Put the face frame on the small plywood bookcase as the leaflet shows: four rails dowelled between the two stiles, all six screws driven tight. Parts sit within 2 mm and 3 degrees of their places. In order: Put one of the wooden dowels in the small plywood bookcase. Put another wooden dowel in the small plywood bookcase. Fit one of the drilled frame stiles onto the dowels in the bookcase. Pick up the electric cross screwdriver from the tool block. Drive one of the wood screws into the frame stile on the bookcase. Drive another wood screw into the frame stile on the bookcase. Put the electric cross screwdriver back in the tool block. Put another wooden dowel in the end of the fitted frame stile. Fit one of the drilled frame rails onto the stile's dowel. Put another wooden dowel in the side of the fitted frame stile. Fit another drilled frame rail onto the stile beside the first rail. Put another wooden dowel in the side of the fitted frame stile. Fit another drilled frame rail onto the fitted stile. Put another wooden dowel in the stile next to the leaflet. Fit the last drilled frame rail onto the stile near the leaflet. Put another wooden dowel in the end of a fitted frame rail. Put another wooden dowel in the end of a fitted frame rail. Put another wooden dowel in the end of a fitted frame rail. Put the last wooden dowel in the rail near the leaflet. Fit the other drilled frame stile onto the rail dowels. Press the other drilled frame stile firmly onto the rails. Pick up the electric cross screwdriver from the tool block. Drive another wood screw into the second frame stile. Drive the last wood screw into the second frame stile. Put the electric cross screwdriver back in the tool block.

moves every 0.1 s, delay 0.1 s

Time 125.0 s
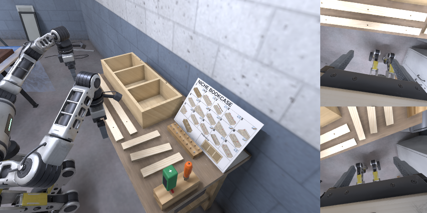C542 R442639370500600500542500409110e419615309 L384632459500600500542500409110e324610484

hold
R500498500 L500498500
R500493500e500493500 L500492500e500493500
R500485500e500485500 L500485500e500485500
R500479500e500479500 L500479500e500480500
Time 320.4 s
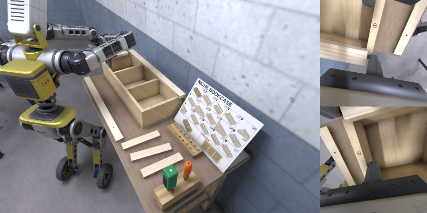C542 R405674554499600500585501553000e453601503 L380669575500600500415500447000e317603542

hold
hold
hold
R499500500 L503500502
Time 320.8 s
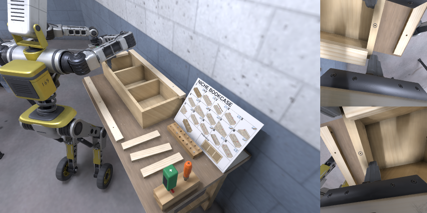C542 R404675553499600500585501553000e453601503 L380669575500600500415500447000e317603542

R498500499 L505500503
R498500499 L507500503
R497500498 L507500504
R496500497e497495502 L506500504
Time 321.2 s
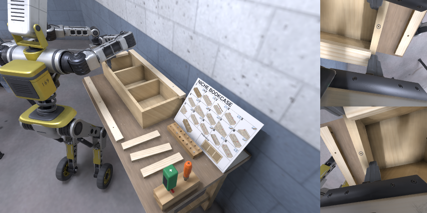C542 R404675553500600500585500553000e453601503 L382669576500600500415500447000e320604541

R495500497e497495502 L507500505
R493500496e498499502 L508500505
R492500495 L509500505
R491500495 L509500505
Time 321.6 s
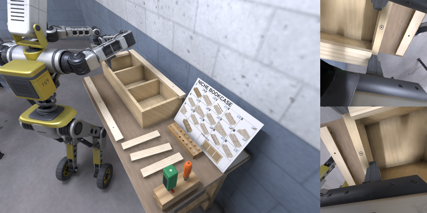C542 R404675553501600501585499552000e452600503 L384669577498600499415498447000e324606539

R490500494 L509500505
R489500494 L510500506
R488500493 L511500507
R487500492 L512500508
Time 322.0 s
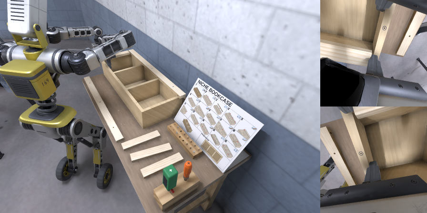C542 R404675553501600501585498552000e452600503 L385669578498600499415497447000e328607537

R486500492498499502500 L513500508
R485500491e497500503 L515498507503501496500e518511488
R484500490e497500503 L513499507503501496500e514513490
L511501507503500496500
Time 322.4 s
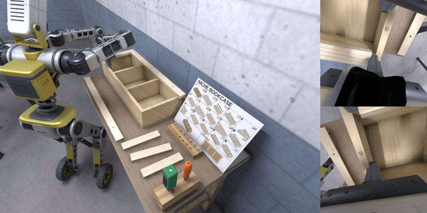C542 R404675553503600502586497551000e452600504 L387669579496600498415496448000e334611533

R482500489
hold
hold
R484500490 L510500506
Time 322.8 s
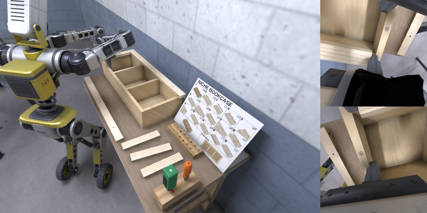C542 R404675553503600502586496551000e452600504 L387669579496600497415495447000e336613532

R485500491 L509500506
R489500493 L507500505
R492499495 L504500503
R497498498 L500496501
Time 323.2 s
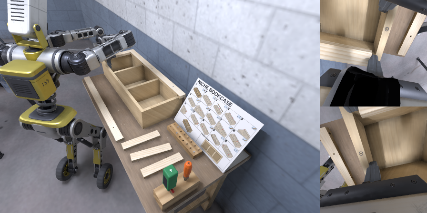C542 R404675553502600501585498552000e452600503 L387669579497600498415497447000e334613534

R501494501 L496490498
R505483503 L492477496501499499500
R510473505 L489468495500498499500
R514469504501502500500 L481466493500494499500
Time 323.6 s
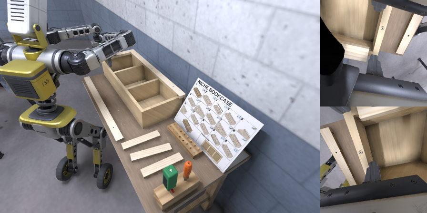C542 R406668555500600500585501553000e453598502 L384660578500600500416500446000e322608540

R518469502503505499500 L470471490500489500500
R528478499506509499500e516491477 L458481487500483500500
R537489498508512499500e520496471 L449490484499479500500
R543496497509513499500e522502467 L444495482499477500500
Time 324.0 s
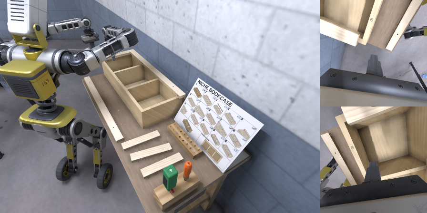C542 R416659555501600506590497544000e457595496 L370651573500600501428501431000e307604545

R546499497510514500500e522506464 L442496482499476500500
R548499498511515500500 L441496482499476501500
R548500497511515500500 L441496481499476501500
R547499497511514501500 L441496481499476500500
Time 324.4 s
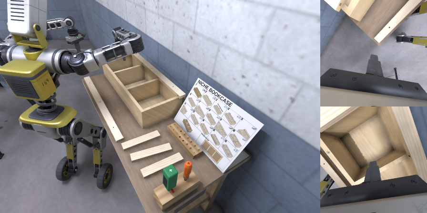C542 R436658554504598522597491522000e467597481 L345649565500600501456501410000e279604546

R547499497511514502500 L441496481499476500500
R548499497511515503500 L441496482498475501500
R548499497511514503500 L441496482498475501500e448498470
R546499498511513503500 L442497482499476500500
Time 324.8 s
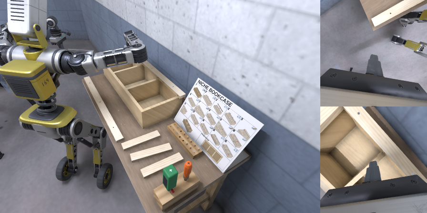C542 R457657553506593536600493499000e472603465 L319647557500600501491501400000e254605538

R542498498511512503500 L442496481499476500500
R533498498508510502500 L443496482499476501500
R521499498505506502500 L446496483499478501500
R510500499503503501500 L458497487499483500500
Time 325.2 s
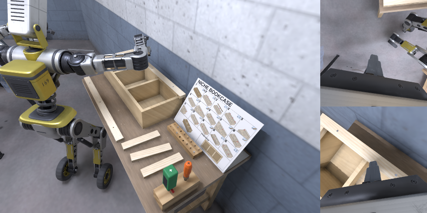C542 R473657552509587548598499482000e474608454 L295645549500600501527500404000e233606520

R503500500 L472498492499489500500
L487500496499494501500
L496500499
hold
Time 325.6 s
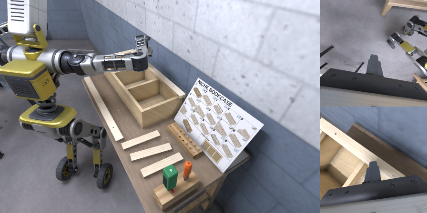C542 R475657552510587549598500481000e474608453 L284645546500600500541500409000e225607509

hold
R500500500
B499500494
B496500483
B493500469
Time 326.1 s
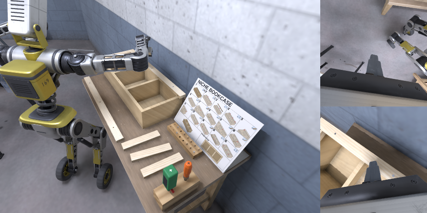C542 R476657551510587549598500480000e474608452 L285645546500600499540500408000e226607510

R501500498 B491500457
L501500500 B489501446
R501500499 B486501438
B485501431
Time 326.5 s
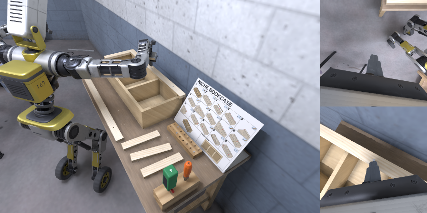C542 R486657530516587547595500468000e472608432 L296645549500600499528500404000e233607520

B484501427
B484501426
L500500500 B484501427
B485501430
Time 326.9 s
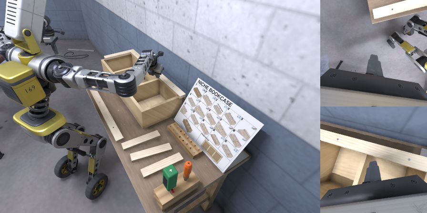C542 R498657490526587543586500449000e463608397 L317645550499600499507500400000e249607536

B486501436
B488501445
B490500454
B493500466
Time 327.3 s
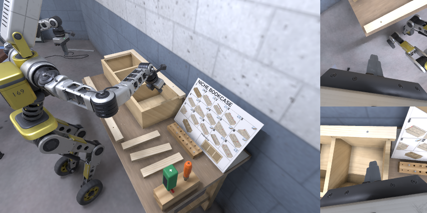C542 R501657452534587537574500433000e448608369 L335645547499600500487500401000e266607547

R500500501 B495500478
R500500502 L499500501
R500500502
hold
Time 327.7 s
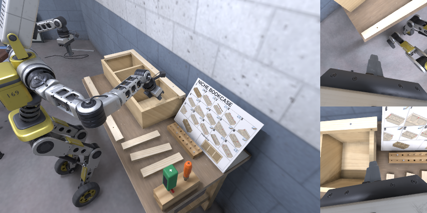C542 R500657439536587534569500428000e442608359 L342645545499600500480500402000e272607550

L500500500
hold
hold
hold
R505504495500500500520
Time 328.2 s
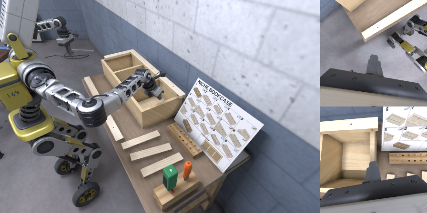C542 R500657440536587534569500428000e442608359 L341644545499600500480500402000e272607549

R511510490
R520518481
R527525475
R532529470
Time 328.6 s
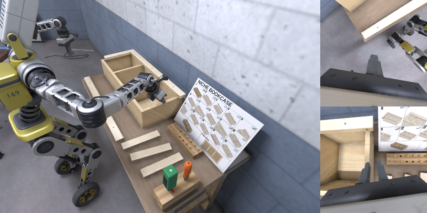C542 R505661435536587534569500428020e442609359 L341644545499600500480500402000e272607549

R534530468
R534531468
R534531468
R533529469
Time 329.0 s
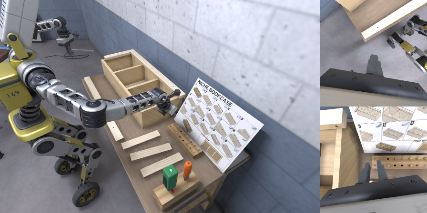C542 R520674421536587534569500428020e443611361 L341644545499600500480500402000e272607549

R530526472
R522519479
R514513487
R507506494
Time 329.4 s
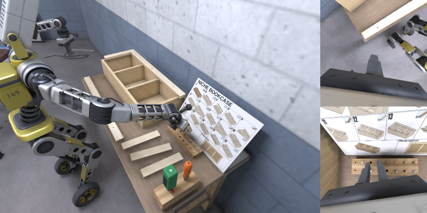C542 R533686409536587534569500428020e448616370 L341644545499600500480500402000e272607549

hold
hold
hold
R500504500e502497503
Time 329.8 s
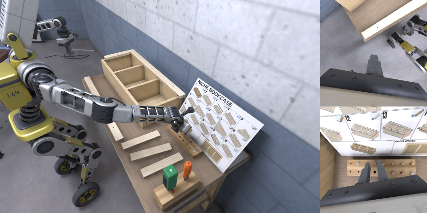C542 R534687408536587534569500428020e448617371 L341644545499600500480500402000e272607549

R501508500e502500505
R501511501
R500514500
R500512500
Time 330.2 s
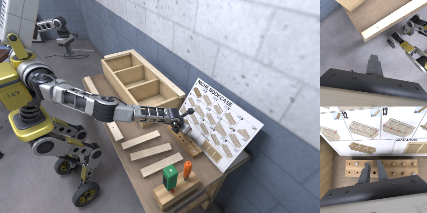C542 R534690408536587534569500428020e449617372 L341645545499600500480500402000e272607549

R500510500
R500507500
R500505500
hold
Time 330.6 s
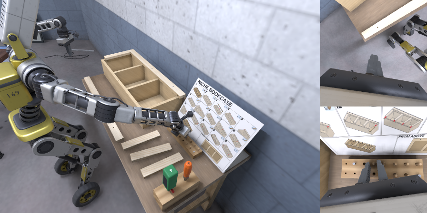C542 R534695408536587534569500428020e450620374 L341644545499600500480500402000e272607549

hold
hold
R500500500500500500480
hold
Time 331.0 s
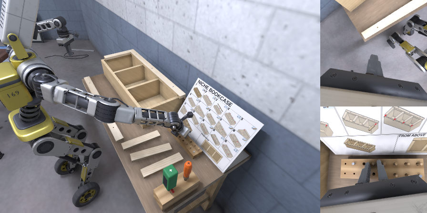C542 R534695408536587534569500428020e450620374 L341644545499600500480500402000e272607549

hold
hold
R500498500
R500494500
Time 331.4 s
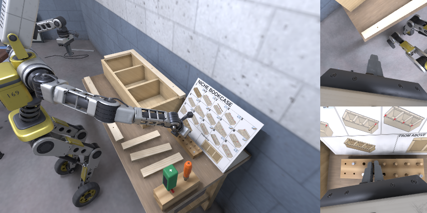C542 R534695408536587534569500428006e450620374 L341644545499600500480500402000e272607549

R500486500
R500479499
R498474503500498499500
R496471508499495497500
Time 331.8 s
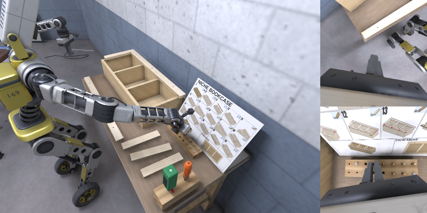C542 R534688408536587534569499428006e449617372 L341644545499600500480500402000e272607549

R490468518496490494500
R484466530494484490500
R479466539492479487500
R476465543490476485500e493491491
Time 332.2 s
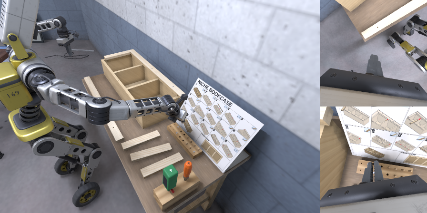C542 R529674418540584536581486443006e446612365 L341644545499600500480500402000e272607549

R475467545489475484500e497491496
R474472547489475484500e500492501
R473480549488476484500
R472488552488476483500
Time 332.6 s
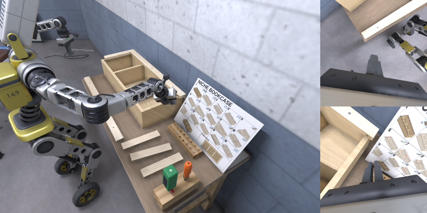C542 R518661438546580538589458480006e444608363 L341644545499600500480500402000e272607549

R471495553487477483500
R470499554487477483500
R469499555487478483500e513491531
R469499554486478483500e513488537
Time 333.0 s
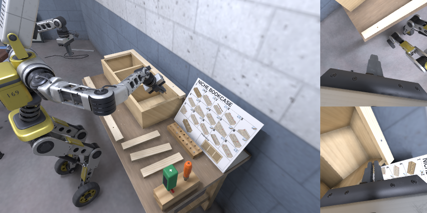C542 R504658461553575540574436520006e449606371 L341645545499600500480500402000e272607549

R470498554485478483500
R470499554485479482500
R470500554484480482500
R470499554484480482500e503490555
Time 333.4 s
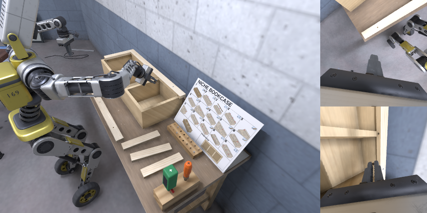C542 R491658485559569542543429555006e454602390 L341644545499600500480500402000e272607549

R470499554484480482500e497486559
R469498554483481482500e492488560
R469498553483482482500e487492560
R470500553482482482500e481495561
